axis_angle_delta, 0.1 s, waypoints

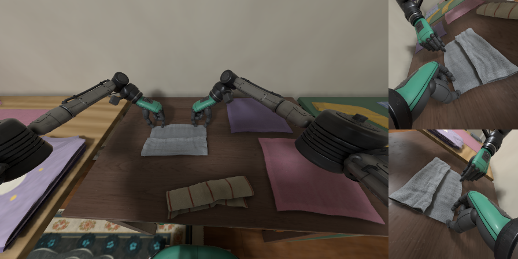R 622 -13 787, -15 3 -99, 2 100 2, 16, tips 15 25 124, 15 68 126, 6 43 74, -10 40 66, -21 39 60. L 615 183 787, -15 -3 -99, -8 100 -1, 16, tips 15 -25 124, 15 -68 125, 6 -43 74, -10 -40 66, -22 -39 60. Base. Head 3 32. Camera 202 -19 1197, 69 6 -72, 5 -100 -3

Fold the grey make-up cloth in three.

right position: 0.0 0.5 -0.2; rotation: -0.89 -0.46 -0.03 0.3; gripper: 0.6; thumb: 0.0 0.7 0.0; index: 0.1 -0.8 0.0; middle: 0.0 0.1 0.0; ring: 0.0 0.1 0.0; little: -0.1 0.0 0.0
left position: 0.0 -0.5 -0.2; rotation: 0.06 0.97 0.23 0.1; gripper: 0.7; thumb: 0.0 -0.6 0.0; index: 0.1 0.8 0.0; middle: 0.0 0.0 0.0; ring: 0.0 0.0 -0.1; little: 0.0 0.0 0.0
base: 0.0 0.0 0.0
head: -0.2 0.1
